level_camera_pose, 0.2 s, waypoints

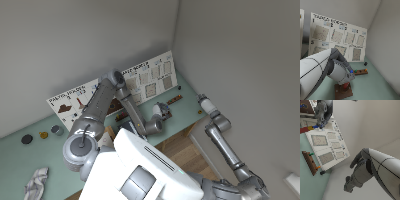R 333 967 531, -2 58 81, -64 -63 43, 16, tips 16 28 122, 17 74 124, 7 47 80, -11 44 71. L 114 998 478, 67 64 37, 50 -2 -87, 0, tips 17 -41 134, 17 -63 135, 7 -49 69, -11 -46 62. Base. Camera 1139, 0 88 47, 100 0 0
R583742383498558581436437543016t500500500i500500500m500500500r500500500 L528749370567564537550498413000t500500500i500500500m500500500r500500500 B500500500

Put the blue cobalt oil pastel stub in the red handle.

R583742383497558581435437543017i500501500r500500498 L528750370567564538550500413001t500494498i501506498r500500499
